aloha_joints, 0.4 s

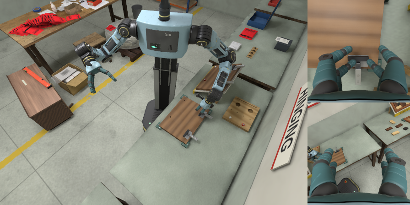R joints 6 41 23 127 -96 83 -98, 467 -258 415, 58 63 -51, 62 -75 -22, 112, tips 19 -66 131, 19 66 131, -19 66 131, -19 -66 131. L joints -28 46 4 116 56 -86 -11, 275 321 61, -11 -22 -97, -90 44 1, 59, tips 19 54 133, 19 -22 130, -19 -14 128, -19 28 130. Torso joints 845. Base. Camera 983 154 1067, -56 -15 -81, -21 98 -3
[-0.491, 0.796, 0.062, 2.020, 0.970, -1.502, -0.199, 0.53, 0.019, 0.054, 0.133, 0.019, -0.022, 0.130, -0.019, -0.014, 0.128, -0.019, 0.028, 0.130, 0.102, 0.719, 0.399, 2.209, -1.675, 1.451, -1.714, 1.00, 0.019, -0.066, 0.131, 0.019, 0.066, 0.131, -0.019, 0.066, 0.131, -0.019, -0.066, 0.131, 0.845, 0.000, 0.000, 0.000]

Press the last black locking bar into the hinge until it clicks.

[-0.422, 0.794, 0.087, 1.882, 1.175, -1.562, -0.322, 0.44, 0.019, 0.040, 0.131, 0.019, -0.024, 0.131, -0.019, -0.024, 0.131, -0.019, 0.024, 0.131, 0.100, 0.719, 0.401, 2.211, -1.674, 1.452, -1.714, 1.00, 0.019, -0.066, 0.131, 0.019, 0.066, 0.131, -0.019, 0.066, 0.131, -0.019, -0.066, 0.131, 0.845, 0.000, 0.000, 0.000]
